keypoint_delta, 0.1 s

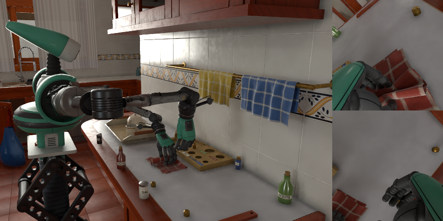R 62 393 1100, -34 65 69, 28 76 -58, 33, tips 15 22 125, 21 71 125, 4 71 125, -12 72 122, -28 74 110. L -16 574 1314, 0 100 -2, -53 2 85, 30, tips 17 -38 122, 20 -79 129, 4 -87 125, -13 -94 121, -28 -95 107. Base. Camera 591, 0 23 97, 100 1 0

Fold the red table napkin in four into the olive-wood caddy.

R501500500t500500500i500501500m500499500r500500500l500500500 L499506502508500487490501515t500497498i500514494m500517499r500514500l500513503 B500500500
